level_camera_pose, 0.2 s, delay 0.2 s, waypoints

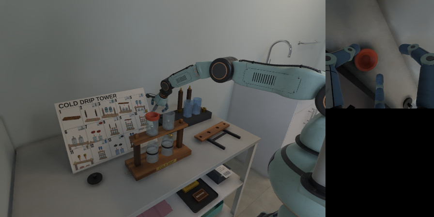R -31 510 1082, -30 85 44, 46 -27 84, 84, tips 0 -51 146, 43 25 147, -43 25 146. Base. Camera 568, 1 42 91, 100 -3 0
R492628521470585544546473584084t500500500i500500500m500500500 B500500500

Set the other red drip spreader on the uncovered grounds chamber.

R492628521470585543546473585084t500501500
